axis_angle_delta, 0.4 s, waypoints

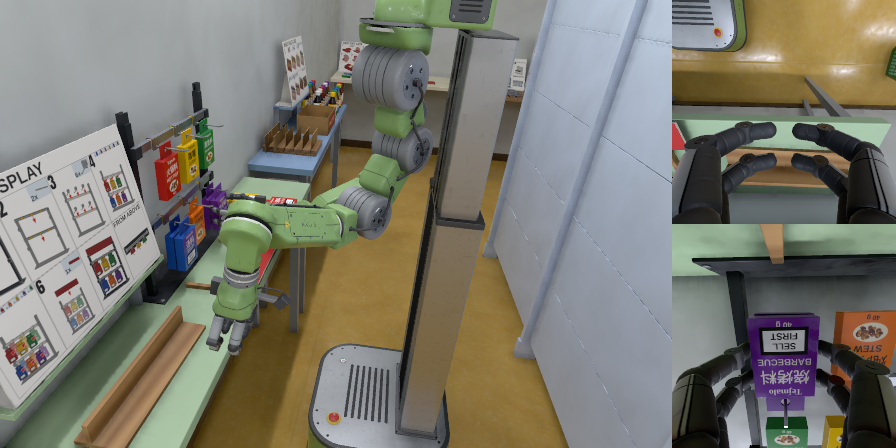R 537 -38 117, 100 1 -2, -1 100 0, 65, tips 18 -40 146, 18 41 146, -18 41 146, -18 -40 146. L 322 482 112, 17 0 -99, 0 100 0, 15, tips 18 15 130, 18 -15 131, -18 -15 131, -18 16 131. Base. Camera 75 1075 698, 9 -88 -47, -99 -14 6

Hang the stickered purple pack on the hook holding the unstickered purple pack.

right position: 0.2 -0.1 -0.4; rotation: 0.02 0.98 0.21 0.1; gripper: 5.0; thumb: 0.0 1.4 -0.2; index: 0.0 -2.0 -0.3; middle: 0.0 -2.0 -0.3; ring: 0.0 2.1 -0.3
left position: 0.0 0.0 0.0; gripper: 1.4; thumb: 0.0 0.0 0.0; index: 0.0 0.0 0.0; middle: 0.0 0.0 0.0; ring: 0.0 0.0 0.0
base: 0.0 0.0 0.0
